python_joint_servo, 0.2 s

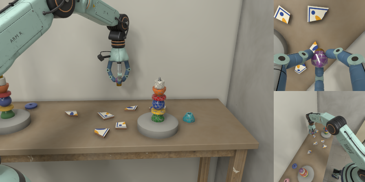R joints 30 49 56 4 69 -38, 556 -328 159, 0 0 -100, 99 11 0, 28, tips 0 -22 145, 20 11 146, -19 11 146. Torso joints 291. Base. Camera -481 -385 514, 93 -2 -37, -2 -100 1
arm.servo_j([0.527, 0.856, 0.985, 0.062, 1.200, -0.660])
arm.gripper.move(0.028)
arm.move_thumb(0.000, -0.022, 0.145)
arm.move_index(0.020, 0.011, 0.146)
arm.move_middle(-0.019, 0.011, 0.146)
torso.move(0.291)
base.move(0.000, 0.000, 0.000)

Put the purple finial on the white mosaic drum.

arm.servo_j([0.622, 0.815, 0.941, 0.070, 1.289, -0.940])
arm.gripper.move(0.014)
arm.move_thumb(0.000, -0.011, 0.141)
arm.move_index(0.003, 0.002, 0.138)
arm.move_middle(-0.002, 0.002, 0.138)
